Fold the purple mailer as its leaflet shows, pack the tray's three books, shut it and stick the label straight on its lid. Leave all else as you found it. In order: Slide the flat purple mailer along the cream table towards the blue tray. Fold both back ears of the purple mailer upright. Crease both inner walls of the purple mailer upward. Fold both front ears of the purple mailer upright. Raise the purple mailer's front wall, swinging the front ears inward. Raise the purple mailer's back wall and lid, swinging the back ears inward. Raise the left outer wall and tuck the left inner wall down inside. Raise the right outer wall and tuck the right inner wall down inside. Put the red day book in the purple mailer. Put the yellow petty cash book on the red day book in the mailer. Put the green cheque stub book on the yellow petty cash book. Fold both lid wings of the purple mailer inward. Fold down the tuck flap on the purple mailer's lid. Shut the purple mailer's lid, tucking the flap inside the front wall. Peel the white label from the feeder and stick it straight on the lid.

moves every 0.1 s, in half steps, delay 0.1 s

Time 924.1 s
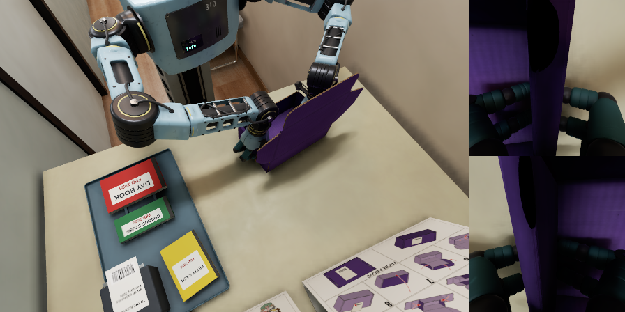C562 R514676346490599492584513553010t519491605i519517607m481518607r481494607e450600327 L569677383512599507581486557005t519501607i519480608m481479608r481500606e583613452

Rr500508496
R504522506 L496522500503502499500
hold
hold
R504524506500498504500t500500501i500501500m500500499r500508497
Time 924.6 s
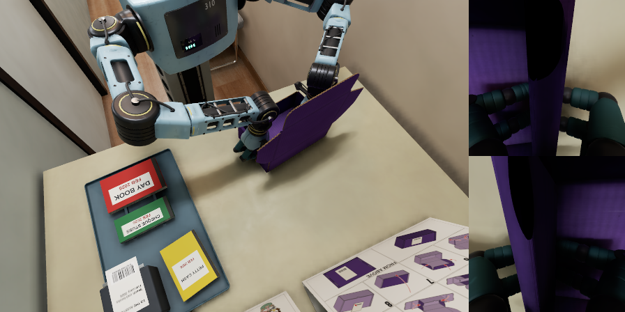C562 R514676346489599492584513553010t519491605i519516606m481517606r481494607e451600327 L568677383511599508581487556005t519501607i519480608m481479608r481501605e583613452

R504526506499498506500i500501501m500501501r500508498
R504528506t500499501i500502501r500507498
R504530506m500502501
Ri500502501
hold
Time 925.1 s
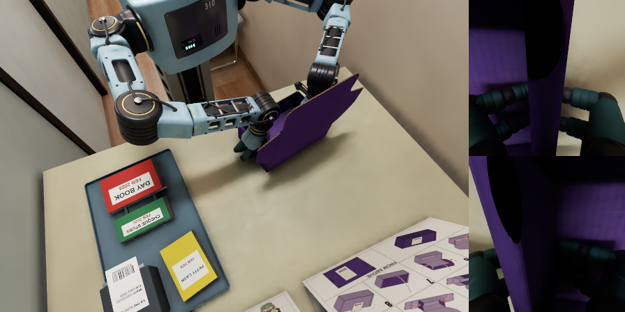C562 R514677347488599491584515553012t519490607i519518607m481518607r481492608e452601327 L568677383511599507581487556005t519501607i519480608m481479608r481501605e583613452

hold
hold
R503510503508496492500t500504498i500495497m500495497r500513493
R503496503513496486500t500508494i500488492m500487492r500519486
R503490503517498481500t500511491i500483487m500483487r500523479
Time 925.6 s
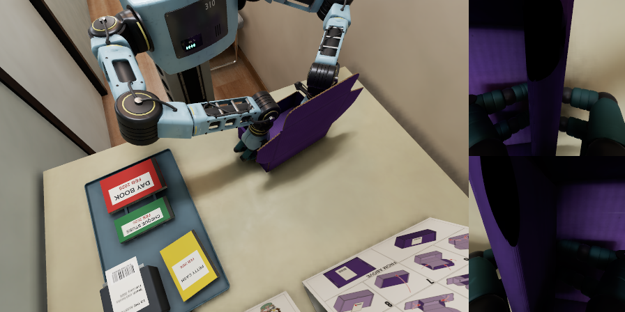C562 R514677347489599492583513554011t519490607i519517606m481517606r481492609e452601327 L568677383511599507581487556005t519501607i519480608m481480608r481501605e583613452

R503488503518498479500i500487491m500486490r500523478
Rt500512490m500489492r500525475
hold
R505496504504498495500t500511491i500489492m500488491
hold
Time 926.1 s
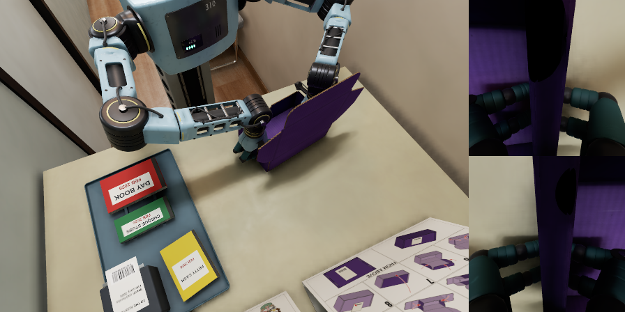C562 R514675347499600500584501554003t519494606i519513604m481513605r481495609e445601325 L568677383511599507582487556005t519501607i519480608m481479608r481501605e583613452

Rm500487490
hold
hold
R505504504494498508500t500507493i500491494m500490493r500521478
R505510504488498517500t500505495i500494497m500493496r500519482
R505516504490498518500t500504496i500497499m500495498r500517484
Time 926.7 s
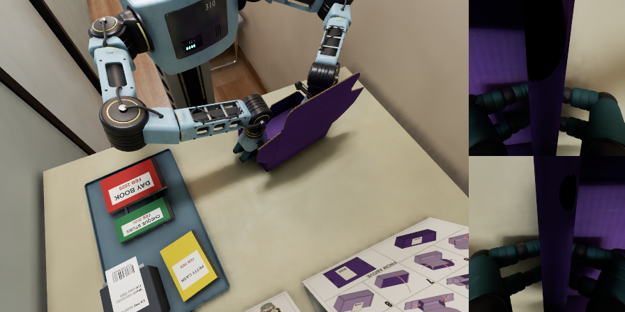C562 R514676347497600498584504554003t519494606i519513604m481514605r481495609e445601325 L568677383511599507582487556005t519501607i519480608m481480608r481501605e583613452

R505520504t500504497i500498500m500497499r500516486
R505526504t500503498i500498499m500497498r500514490
R505530504498498504500t500502498m500497499r500513491
Ri500498500m500498500r500512492
Rt500502499i500499501
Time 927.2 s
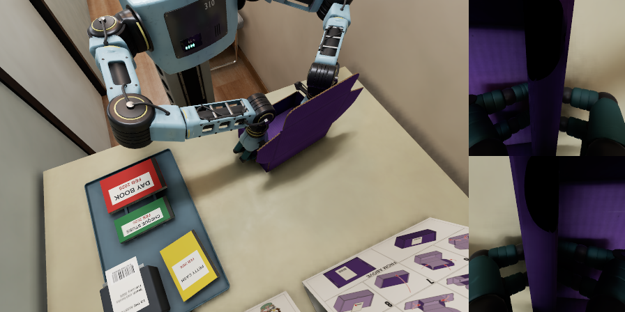C562 R514677347493600495584509554005t519494606i519514604m481515605r481495609e449602326 L568677383511599507581487556005t519501607i519480608m481480608r481501605e583613452

hold
R506528507t500501500m500498500r500511493
hold
Ri500499500m500499500r500509495 L496520500t500497499i500503499m500503499r500497499
R507524505500498504500t500501500i500499500r500503499 L494518499502500501500t500499500i500501500m500501500r500499500
R507520505501498503500t500499500i500501500m500501500r500499500e511500505 L493514497499502502500t500501500i500499500m500499500r500501500
R505514504t500497500i500503500m500503500r500497500 L491510496498502504500t500503500i500497500m500497500r500503500
R505510504499498502500t500495500i500505500m500505501r500496500 L491506496498504504500t500505500i500496501m500496501r500505500
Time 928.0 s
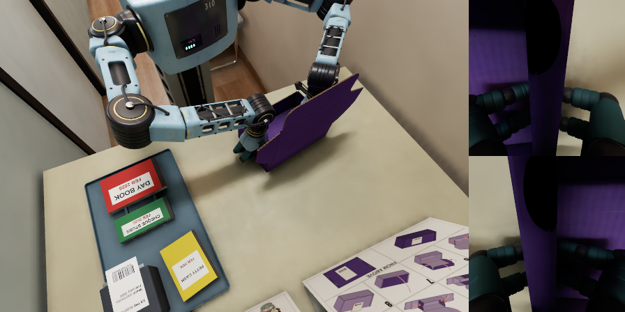C562 R514677347494600496584507554007t519492606i519515605m481515605r481493609e448602326 L568677383510599507582488556007t519503607i519480608m481479608r481503606e583613452

R505506504499498502500t500483503i500516511m500517511r500478501 L491502496498502504500t500522501i500483512m500484513r500523502
R503500503502498501500t500465514i500528526m500528526r500460513 L491498496497502503500t500535510i500477522m500475523r500541512
R501496503t500463522i500536525m500536524r500455519 L491494496497502503500t500534511i500480520r500538512
R501496503502500501500t500459519i500539519m500539519r500456517 L490496498498502504500t500518509i500479517m500474517r500521510
R501502503t500473511i500548507m500543509r500476510 L493490497500502504500t500506504i500476511m500471510r500506504
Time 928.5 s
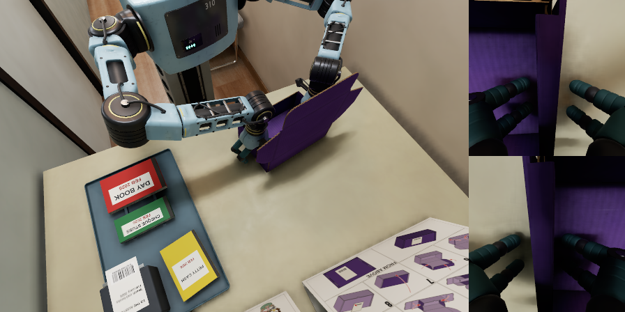C562 R515673347497600497584504555054t519456624i519526625m481528625r481455625e447600325 L567673382506600502583494556048t519535618i519472625m481473625r481535618e583612454

R505500504501500503500i500548500m500542502r500486504 L497472497500502504500t500501501i500472506m500469505r500501501
R506476502501500503500t500494501i500540494m500537494r500495501 L502442496500502504500m500473501
R506438502499500502500i500527491m500514496 L503412499498502504500i500495499m500493499
R497400503499500497500i500506497m500501499 L499398506498508504500i500509495m500509497
R486392503502496496500i500494502m500494502e482454497 L500406511498516504500i500515490m500516492
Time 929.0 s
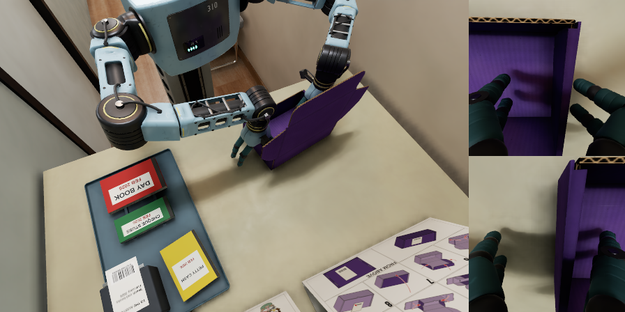C562 R516668347497600500584502555112t519434631i519574629m481573629r481434631e445598324 L567664381502600502584498555077t519538620i519445633m481443632r481538620e584610455

R460414492502484496500i500490504e458462491 L505432513499528502500i500510489m500513489
R435440479503470499500m500496501e432474486 L513460514499536502500i500508490m500510489
R412464471500460500500e407486484 L517480516500542500500
R402476469500456500500i500498500e403496489 L517484516502544501500i500503497
R398484469499454502500e400500494 L516484518501544498500m500501499
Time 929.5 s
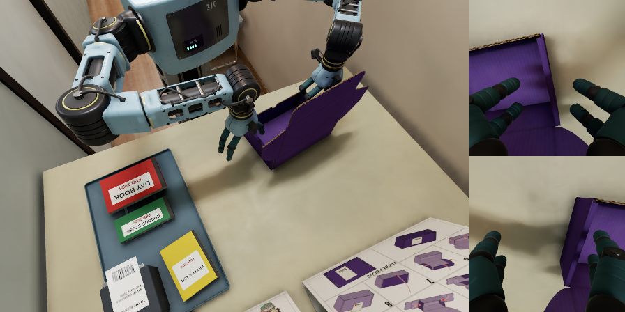C562 R504649344500600500572500569112t519434631i519567631m481566631r481434631e433590322 L569650384500600500595500533061t519538620i519461620m481461621r481538620e585604458

R399490467501454503500e400504500 L516484518501544498500
R399494467501454503500 L515486520500544500500
R399500467502454501500 L518486519500544500500
R398504469500456500500 L516484518500544500500
R398506469499456502500 L518484519500544500500
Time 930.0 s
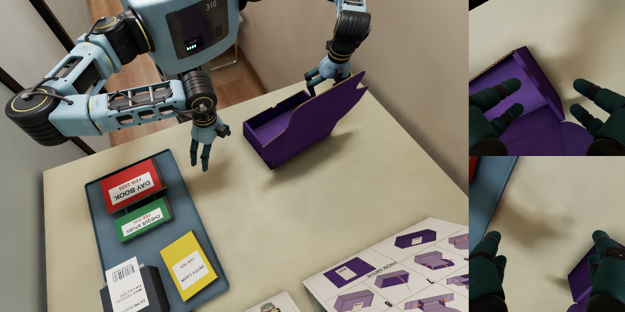C562 R482647337501600501544499590112t519434631i519566631m481566631r481434631e409591323 L573646388500600500600500499060t519538620i519462620m481462620r481538620e585603462

R398508469499454502500 L517484521500544500500
R398510469501454503500 L517484521501544498500
R400512470501454503500 L518484519501544498500
R401512468499454502500 L516484518500544500500
R399514467499454502500 L518484519500544500500
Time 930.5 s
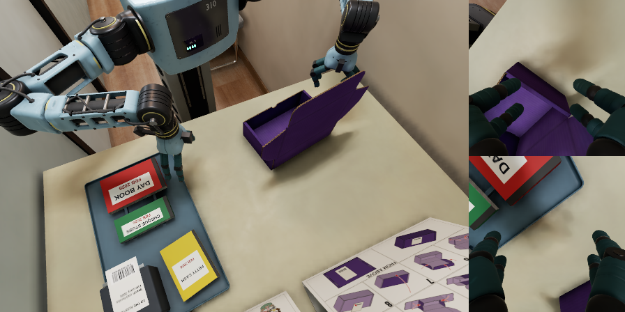C562 R460649330500600501511499599112t519434631i519566631m481566631r481434631e385596332 L577642392500600500594500465060t519538620i519462620m481462620r481538620e585602466

R398514469499454502500 L517484521500544500500e499488513
R398512469499454502500 L518484519501544498500
R400512470499454502500 L518484519500544500500
R401512468499456502500e448522576 L518484519500544500500
R402512469499456502500 L518486519500544500500
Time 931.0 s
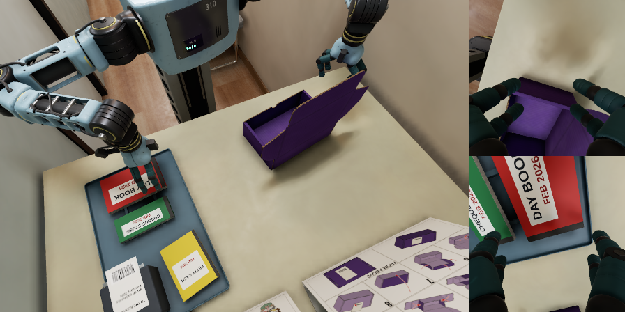C562 R438652323500600501476500597112t519434631i519566631m481566631r481434631e368600349 L581639396500600500576500435060t519538620i519462620m481462620r481538620e585600470

R412510473500460500500 L518486519500544500500
R426510479500468500500 L516486518500540500500
R454506487499480502500 L510490513500526500500
hold
hold
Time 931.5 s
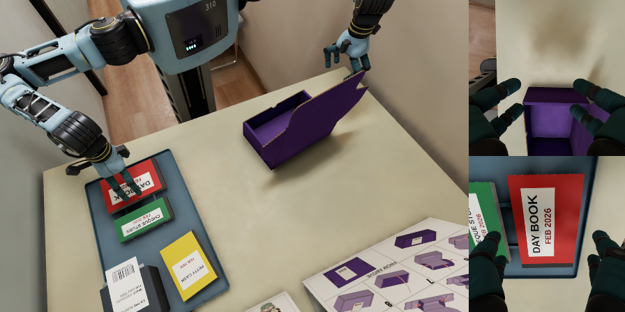C562 R422654318500600501453500588112t519434631i519566631m481566631r481434631e360603362 L585636399500600500555500417060t519538620i519462620m481462620r481538620e584599473

hold
L499500502
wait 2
R499498502
L500502504
R498498504
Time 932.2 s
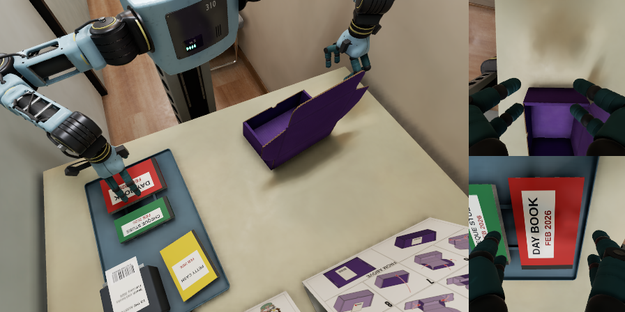C562 R422654317499600500452499588112t519434631i519566631m481566631r481434631e360603362 L585636399500600500555500417060t519538620i519462620m481462620r481538620e584599473

hold
hold
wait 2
Lt500501502i500498502m500499502r500501502
Lt500508506i500492506m500492506r500508506
Lt500518510i500482510m500482510r500518510
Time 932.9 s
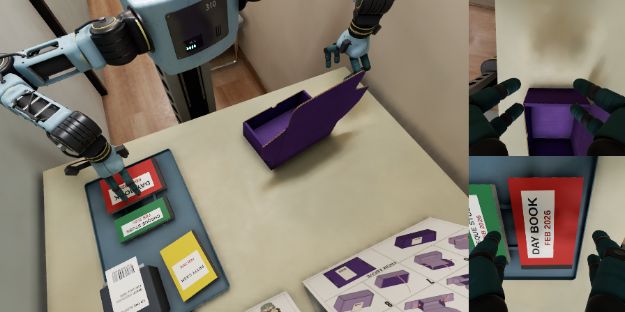C562 R422654318499600500452499588112t519434631i519566631m481566631r481434631e360603362 L585636399500600500555500417062t519539621i519461621m481461621r481539621e584599474

Lt500522510i500476510m500476510r500524510
Lt500519506i500479506m500479506r500521506
Lt500510502
Lt500505500
hold
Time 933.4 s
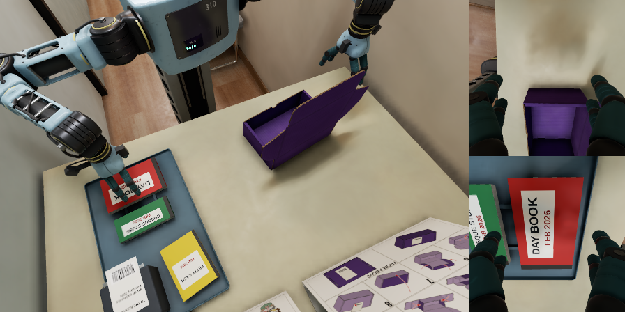C562 R422654318499600500452499588112t519434631i519566631m481566631r481434631e360603362 L585636399500600500555500417112t519565631i519434631m481434631r481566631e584599474

hold
Rt500499499i500502499m500502499r500498500
Rt500491496i500509496m500509496r500491496
Rt500481489i500519489m500519489r500481489
Rt500476484i500525484m500525484r500475484
Rt500480485i500522485m500521484r500478485
hold
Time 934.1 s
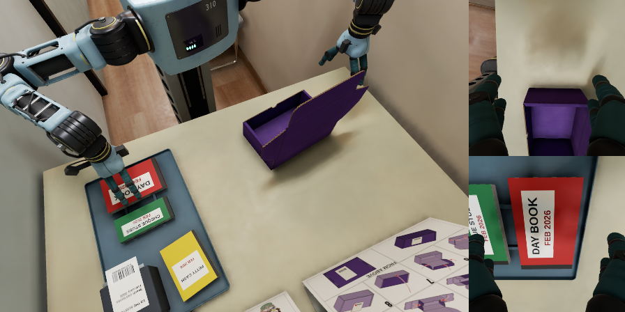C562 R422654318499600500452499588112t519414619i519585621m481585621r481415620e360603362 L585636399500600500555500417112t519566631i519434631m481434631r481566631e584599474

hold
Ri500502498r500498498
hold
R499504502t500513509i500487509m500487508r500513509
R497514501
R497528501t500513508i500488507m500487508r500512507
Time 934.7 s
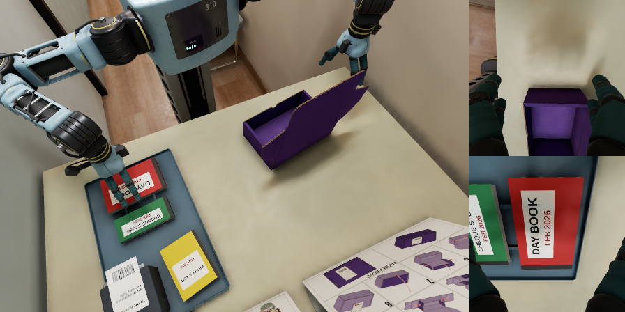C562 R422654318499600500452499588112t519408615i519593614m481589617r481407614e360603362 L585636399500600500555500417112t519566631i519434631m481434631r481566631e584599474

R497538501t500510506i500490506m500489507r500510506
R500544500t500509506i500490506m500494504r500510506
R499544502t500506504i500491506m500495504r500509506
R499540502t500502501i500496502m500499500r500504502
R499536502t500507503i500490505m500489505r500510505
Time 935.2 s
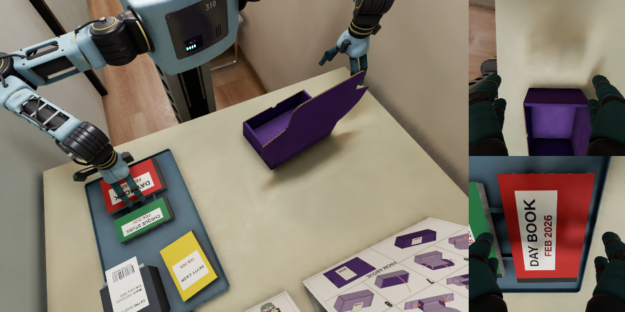C562 R421663317499600501452499588112t519427627i519575626m481574627r481425626e360602362 L585636399500600500555500417112t519566631i519434631m481434631r481566631e584599474

R499532502t500501500i500498501m500499500r500501501 L499498502
R499528502
R499520502i500502499r500498499
hold
hold
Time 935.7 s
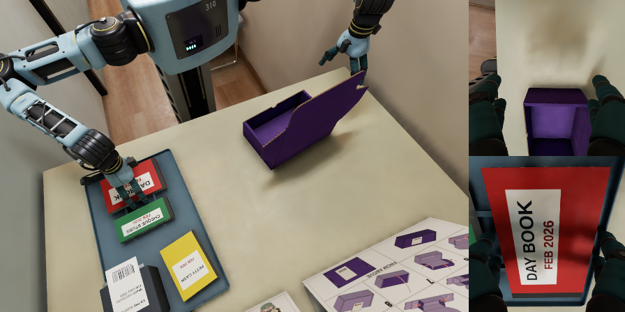C562 R421670317499600500452499588112t519428627i519572628m481572628r481428628e360602361 L585636399500600500555500417112t519566631i519434631m481434631r481566631e584599474

hold
Rt500503502i500496502m500497502r500505503
hold
Rt500503502
Rt500503502i500497502m500496502r500505502
Rt500504502i500497502m500496502r500506501
Rt500504502i500497502m500496502
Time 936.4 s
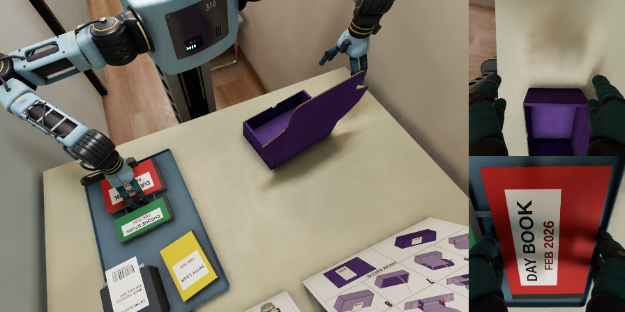C562 R421670317499600500452499588112t519432630i519568630m481568630r481433630e360602361 L585636399500600500555500417112t519566631i519434631m481434631r481566631e584599474

Rt500504501i500501500m500501500r500499500
Rt500502501i500499500m500499500r500503501
Rt500506502i500491503m500492503r500510503
Rt500510503i500483505m500484505r500518504
Rt500513504i500479506m500480506r500521505
Rr500519504
Rt500511503
Ri500481505
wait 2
R499496502
R498476504e497508507
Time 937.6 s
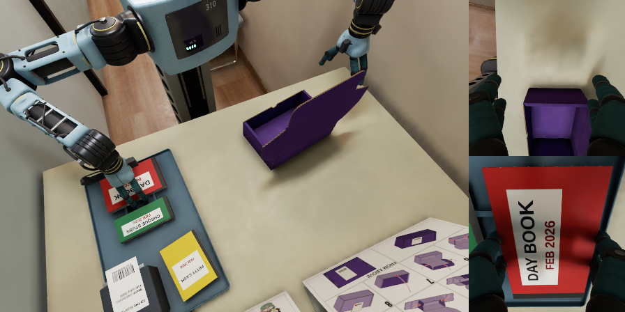C562 R421669318499600500452499588112t519437632i519567631m481567631r481437631e360602361 L585636399500600500555500417112t519566631i519434631m481434631r481566631e584599474

R503452508
R531442520
R565446532500498500500
R593458542
R608468549
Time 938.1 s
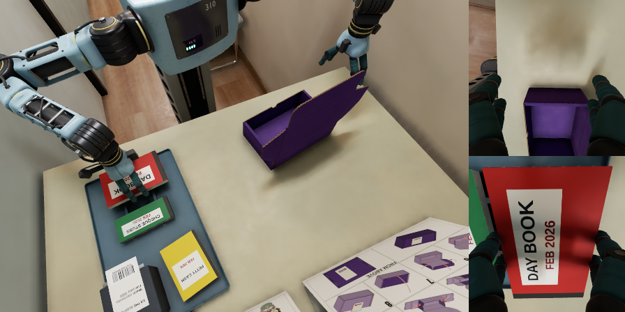C562 R426661320499600500452500588112t519437632i519566631m481567631r481437631e361602360 L585636399500600500555500417112t519566631i519434631m481434631r481566631e584599474

R613476551500498500500
R615478552501496498500
R615478552
R617478552e605474412
R617478552501498498500e615468419
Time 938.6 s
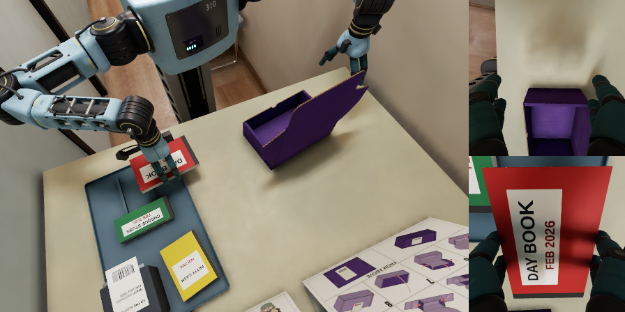C562 R451655330499600500451499587112t519437632i519566631m481567631r481437631e376599340 L585636399500600500555500417112t519566631i519434631m481434631r481566631e584599474

R617478552 L499500502
R615478552501496498500
R616476550
R616476550501496498500
R615476552
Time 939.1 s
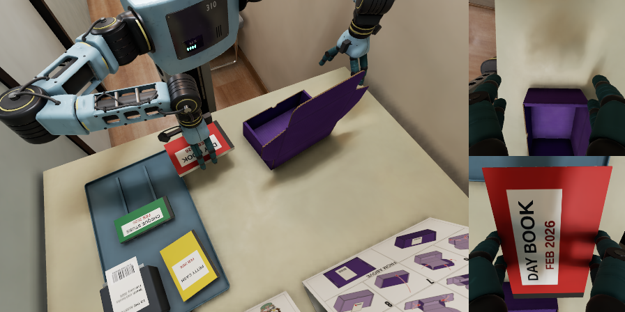C562 R477651341499600500449499586112t519437632i519566631m481567631r481437631e403592324 L585636399500600500555500417112t519566631i519434631m481434631r481566631e584600474

R617478552t500510503i500480505m500481505
R617482552501498498500e631480504
R617488552
R618492551499496497500
R617500552
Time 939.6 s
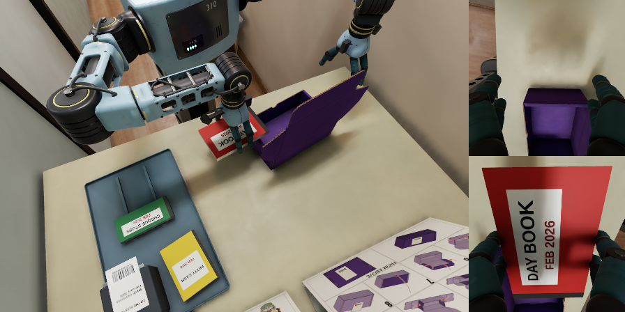C562 R500647350498600500448499585112t519436632i519566631m481566631r481437631e433588322 L585636399500600500555500417112t519566631i519434631m481434631r481566631e584599474

R618506551
R616512550502498496500e614506554
R612514548
R595514543
R575512534499498497500
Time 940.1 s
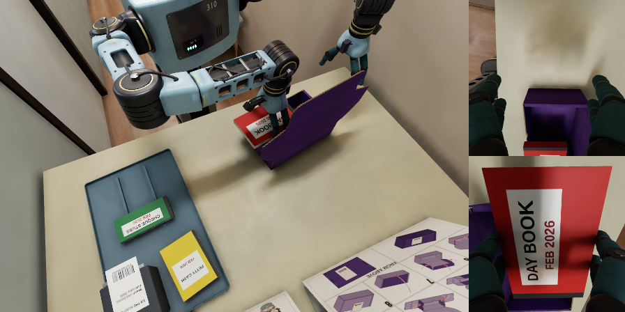C562 R529648362498600501446498584112t519436632i519566631m481566631r481437631e459589332 L585637399500600500555500417112t519566631i519434631m481434631r481566631e584599474

R546508520
hold
R504500502
hold
hold
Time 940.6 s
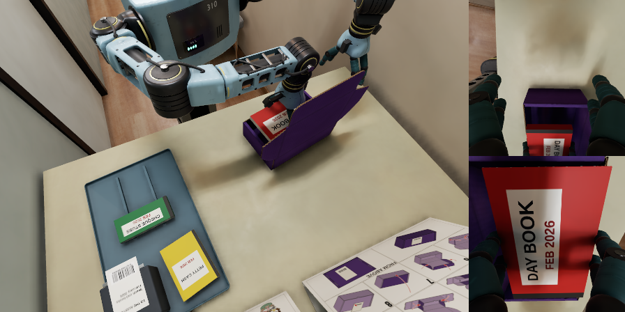C562 R540650367499600500445499584112t519436632i519566631m481566631r481437631e469591339 L585636399500600500555500417112t519566631i519434631m481434631r481566631e584599474

R497498501501500498500
hold
R507504499
R527516494
R535538494
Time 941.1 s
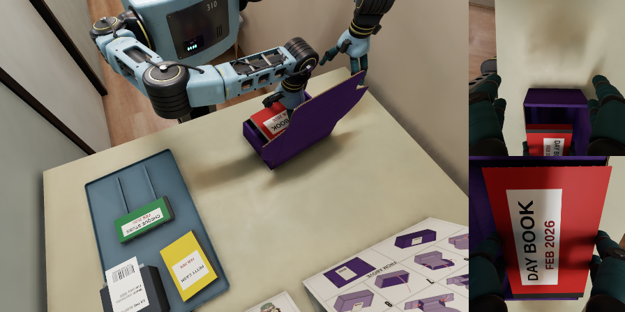C562 R540651367500600501445499584112t519436632i519566631m481566631r481437631e469591339 L585636400500600500555500417112t519566631i519434631m481434631r481566631e584599474

R526564496
R512582498e516538513
R500582500
R496570500
R496552500
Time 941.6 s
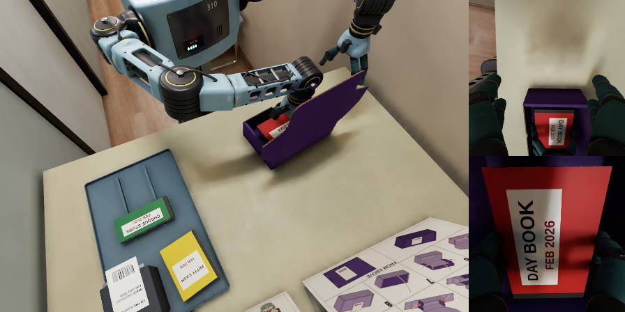C562 R545665366499600501445499584112t519436632i519566631m481566631r481437631e473598343 L585636399500600500555500417112t519566631i519434631m481434631r481566631e584599474

R497530501
R497514501
hold
hold
hold
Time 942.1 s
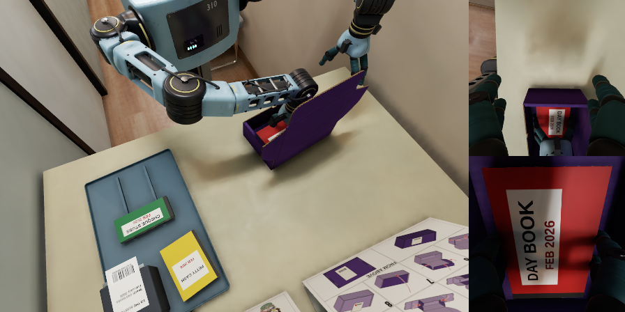C562 R545672366500600501445499584112t519436632i519566631m481566631r481437631e473602343 L585636400500600500555500417112t519566631i519434631m481434631r481566631e584599474

hold
hold
R496498498
hold
hold
R496498500
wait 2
R497494501t500507502i500485504m500485504r500514503 L525488498t500494500i500506500m500506500r500494500
R497482503t500502501i500495502m500495502r500505502 L553478494t500488500i500512500m500512500r500488500
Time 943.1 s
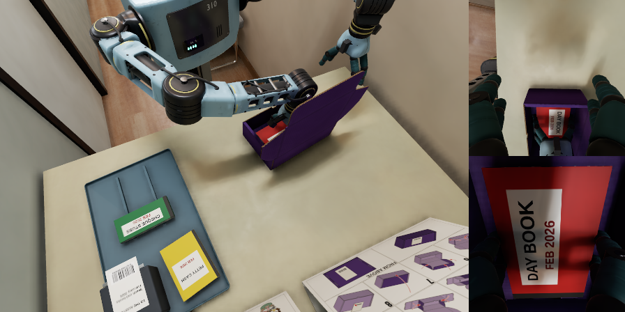C562 R545672365500600500445499584112t519436632i519566631m481566631r481437631e473602343 L586636399500600500555500417112t519566631i519434631m481434631r481566631e584599474

R497452503t500499500i500501500m500501500r500499500 L570472493i500512500r500488500
R495422502t500497499i500503498m500504498r500497500 L568474494501500498500t500489500i500511500m500511500r500489500
R490396498t500496498i500504498m500504498r500497499e489448491 L545480497t500498500i500501500m500501500r500499500
R476390494i500503498m500503498r500495498e480442485 Lt500491501i500515502m500514502r500485502
R445412481i500502499m500501499 Lt500497500i500504500m500503500r500496500
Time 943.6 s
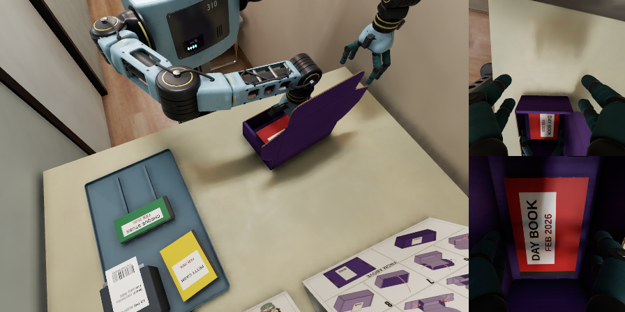C562 R544658365500600500445500584112t519432630i519569629m481570629r481434631e472596341 L599632398499600501555501416089t519552632i519447631m481447632r481553631e585598470

R413442465
R391468451 Lt500500499m500500498r500501498
R382480445e396484438 Lt500488499i500518499m500517499r500482499
R382484440 Lt500500499i500500499m500501500r500500499e499496502
R385484439 L499498502t500502500m500498500r500502500
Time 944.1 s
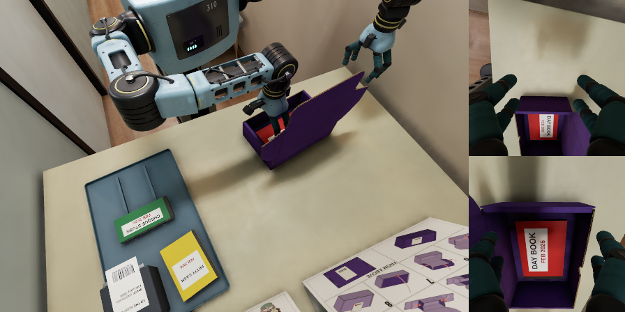C562 R525647357501600500445500584112t519431629i519570629m481570629r481431629e455589330 L599632398500600501555500416069t519543631i519458632m481458632r481542631e585598470

R387484434
R393488425 Li500495500r500505500
R402492414501498503500
R410494405
R421498396
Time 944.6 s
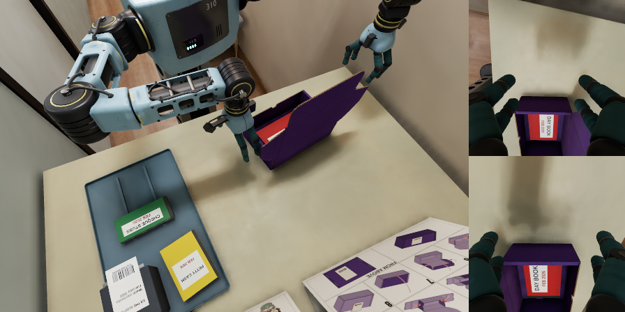C562 R502644341501600501445500583112t519431629i519570629m481570629r481431629e429588322 L599632398500600501555500417080t519548631i519452631m481452631r481547631e585598470

R432502390
R443508384e444506504
R452512379
R460514376
R464518376
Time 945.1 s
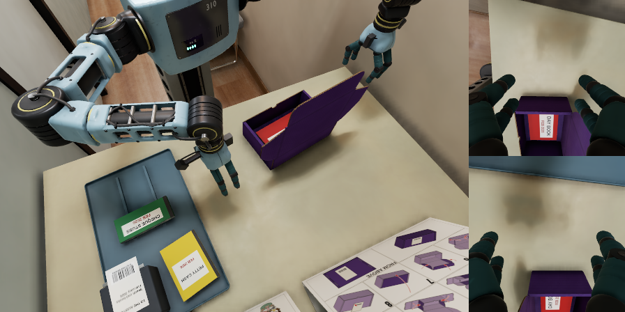C562 R488645316500600501444499583112t519431629i519570629m481570629r481431629e412590322 L599631398500600501555500416080t519548631i519452631m481452631r481548631e585598470

R466520377
R469524375
R468526377
R466528377
R465528378496498500500e537506494
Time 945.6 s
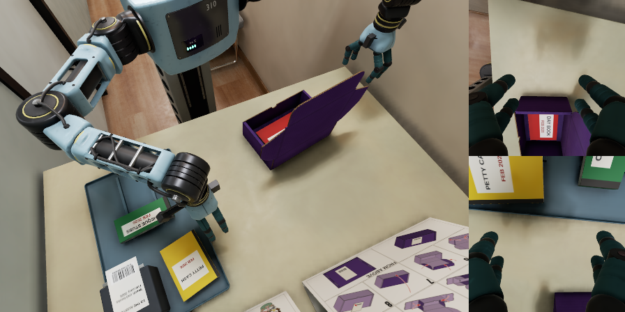C562 R481650289500600502444498583112t519431629i519570629m481570629r481431629e412593322 L599631398500600501555500416080t519548631i519452631m481452631r481548631e585598470

R465528380
R468524397
R474520419
R482512451
hold
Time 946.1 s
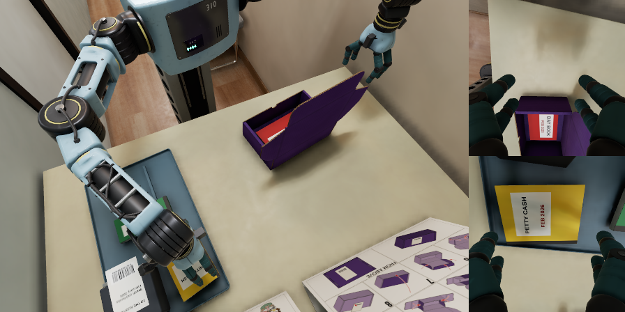C562 R475655266500600501444499583112t519431629i519570629m481570629r481431629e421596321 L599631398500600501555500416080t519548631i519452631m481452631r481548631e585598470

R496502494
hold
R497500501500500500500
hold
hold
R499522502t500493496i500506496m500507496r500493496
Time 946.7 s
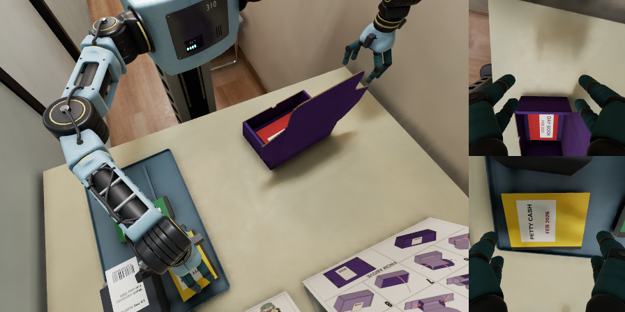C562 R474655264500600500444499583112t519431629i519570629m481570629r481431629e423596321 L599631398500600501555500417080t519548631i519452631m481452631r481548631e585598470

R500544500t500484490i500515491m500516491r500484490
R500562500i500515491m500515491
R500566500i500511493
R499560502
R497550503
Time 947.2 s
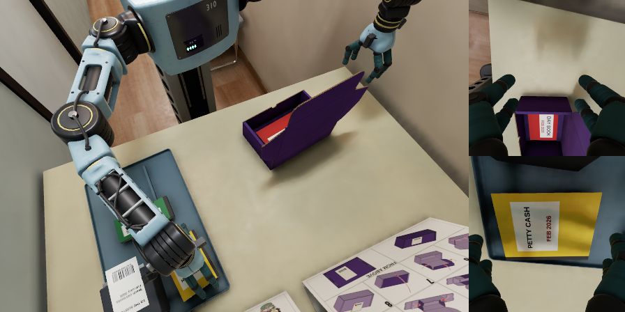C562 R474665264500600501444499583112t519416620i519584621m481584621r481417621e424600321 L599631398500600501555500417080t519548631i519452631m481452631r481548631e585598470

R497530503
R497514501
hold
hold
hold
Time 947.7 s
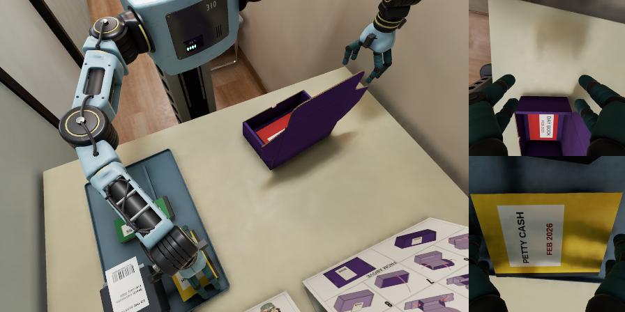C562 R474672264500600501444499583112t519415619i519586619m481586619r481415619e425604321 L599631398500600501555500416080t519548631i519452631m481452631r481548631e585598470

hold
hold
R498496504
hold
hold
R498498504
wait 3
Rt500505503i500495503m500496502r500505503
hold
Rt500505503i500495503m500496502r500505503
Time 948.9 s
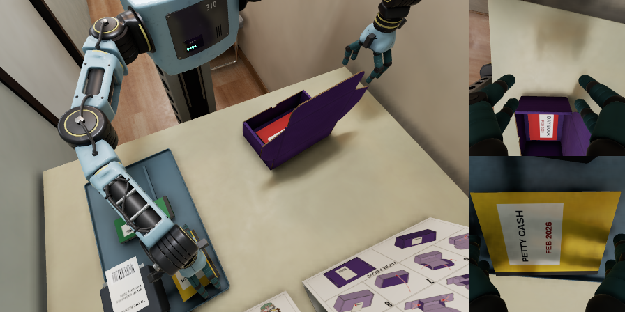C562 R474671264500600501444499583112t519415619i519586619m481586619r481415619e424603321 L599631398500600501555500416080t519548631i519452631m481452631r481548631e585598470

Rt500504503i500496503m500496503r500505503
Rt500506504i500496503m500496503r500505504
Ri500494504m500496503r500505504
Rt500501500i500498501m500496502r500501500
Rt500505503i500490505m500491505r500507503
Rt500510504i500483507m500483507r500514505
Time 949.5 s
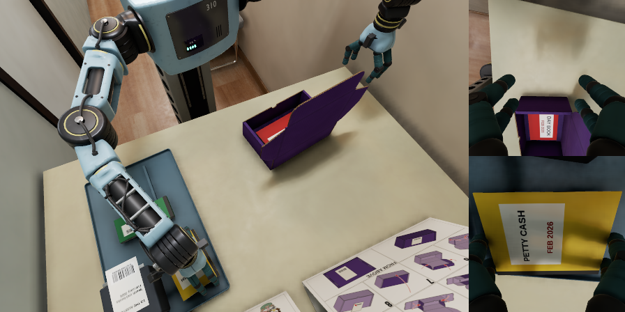C562 R474671264500600500444500583112t519422624i519580623m481579623r481422624e424603321 L599631398500600501555500417080t519548631i519452631m481452631r481548631e585598470

Rt500515506i500477509m500478509r500521508
hold
Rt500514506
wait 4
R499488502
R503462503
R510444522500508500500
R521440557500520500500e470468498
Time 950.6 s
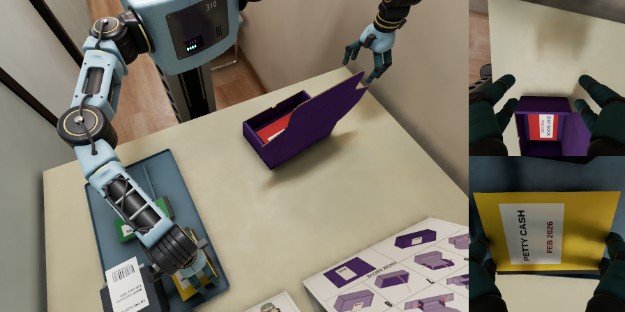C562 R475669264500600501444499583112t519424625i519578624m481578624r481424624e424603321 L599632398500600501555501416080t519548631i519452631m481452631r481548631e585598470

R531450590500532500500e462468501
R536464609500540500500e462472503
R539474617500542500500
R542478620502544501500
R543476623502546501500
